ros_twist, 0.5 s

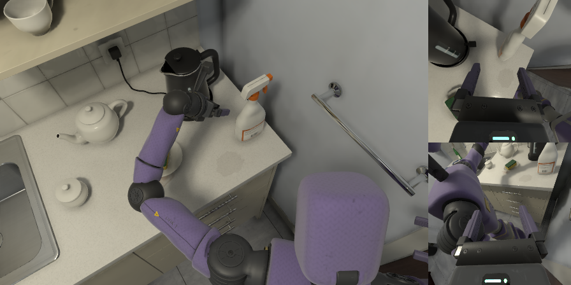R 161 -190 309, 15 94 -29, 94 -22 -24, 68. L 441 288 235, 59 -34 -73, -43 -90 7, 68. Camera -55 146 925, 48 15 -87, 23 -97 -4

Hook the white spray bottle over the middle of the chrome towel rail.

right_twist: {linear: {x: 0.000, y: -0.001, z: 0.000}, angular: {x: 0.00, y: 0.00, z: 0.00}}
right_gripper: {position: 0.068}
left_twist: {linear: {x: 0.104, y: -0.141, z: 0.088}, angular: {x: -0.10, y: -0.33, z: -0.54}}
left_gripper: {position: 0.068}
